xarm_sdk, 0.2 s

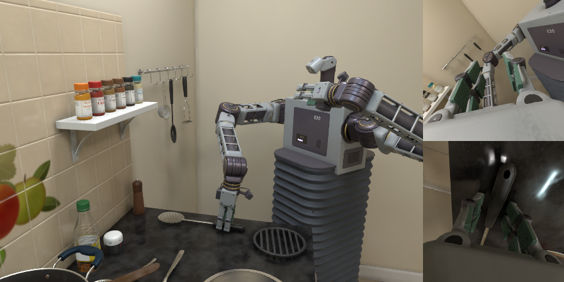R 609 74 21, 10 -11 -99, 72 70 0, 46. L 380 223 505, -19 -97 -12, -89 22 -40, 46. Camera 1219 1023 643, -49 -83 -26, -86 50 0
right.set_servo_cartesian([608.6, 74.4, 21.1, 180.0, 8.5, 134.3])
right.set_gripper_position(348)
left.set_servo_cartesian([379.9, 222.7, 505.1, -106.4, -65.1, -176.1])
left.set_gripper_position(350)

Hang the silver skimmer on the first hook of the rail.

right.set_servo_cartesian([608.5, 74.1, 17.8, 179.9, 8.5, 134.3])
right.set_gripper_position(347)
left.set_servo_cartesian([379.7, 222.7, 505.2, -106.3, -65.1, -176.2])
